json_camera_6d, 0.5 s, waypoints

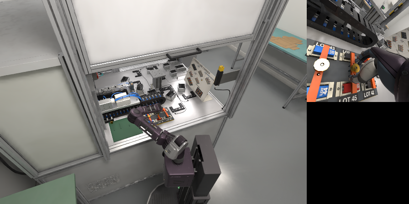R 39 107 1608, 1 72 69, 16 -68 71, 40, tips 13 11 105, 20 63 105, 5 64 105, -9 34 55, -18 33 50. Base. Camera 1252, 0 -72 -69
{"arm": {"position": [0.039, 0.107, 1.608], "rotation": [-0.987, -0.107, 0.123, 0.163, -0.682, 0.713], "gripper": 0.040, "thumb": [0.013, 0.011, 0.105], "index": [0.020, 0.063, 0.105], "middle": [0.005, 0.064, 0.105], "ring": [-0.009, 0.034, 0.055], "little": [-0.018, 0.033, 0.050]}, "base": [0.000, 0.000, 0.000]}

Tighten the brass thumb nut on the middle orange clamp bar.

{"arm": {"position": [0.039, 0.107, 1.608], "rotation": [-0.987, -0.114, 0.116, 0.163, -0.680, 0.715], "gripper": 0.026, "thumb": [0.013, 0.018, 0.105], "index": [0.020, 0.055, 0.105], "middle": [0.005, 0.054, 0.105], "ring": [-0.009, 0.034, 0.055], "little": [-0.018, 0.033, 0.050]}, "base": [0.000, 0.000, -0.001]}
